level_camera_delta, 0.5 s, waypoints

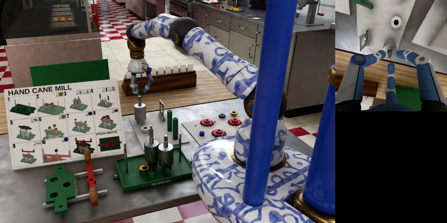R -127 508 1236, 2 100 0, -100 2 -7, 28, tips 0 -22 147, 19 11 146, -19 11 147. Base. Camera 689, -1 44 90, 100 1 0

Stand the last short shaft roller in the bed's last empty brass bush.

R492512520500500502501t500500500i500500500m500500500 B500500500
